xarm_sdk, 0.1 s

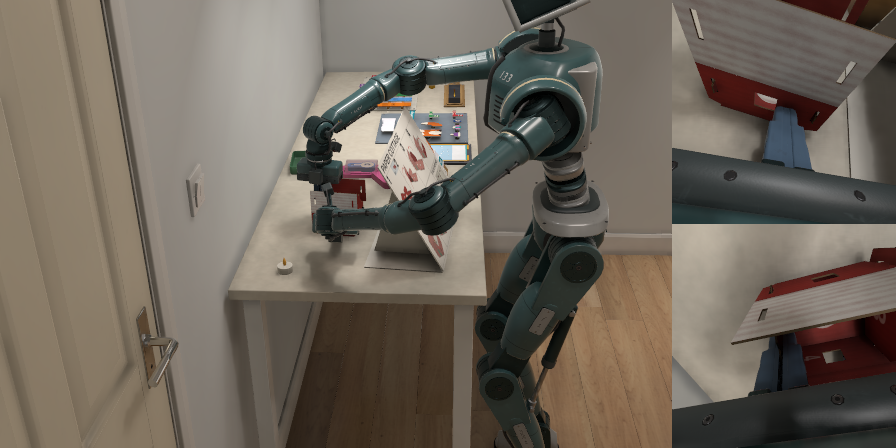R 582 -4 905, 2 -1 -100, -99 16 -2, 1. L 520 66 875, -2 -86 -51, -100 3 -1, 0. Base. Camera 238 2010 1871, 13 -88 -45, -99 -13 -5
right.set_servo_cartesian([581.8, -4.1, 905.0, -178.6, -0.1, -99.4])
right.set_gripper_position(10)
left.set_servo_cartesian([520.1, 66.2, 875.4, -178.7, -59.2, -92.6])
left.set_gripper_position(0)
base.move(0.0, 0.0, 0.0)

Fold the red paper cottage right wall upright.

right.set_servo_cartesian([581.0, -3.4, 901.8, -178.7, -0.4, -100.0])
right.set_gripper_position(24)
left.set_servo_cartesian([518.9, 63.4, 872.3, -178.9, -59.5, -92.6])
base.move(-0.2, 0.2, 0.0)
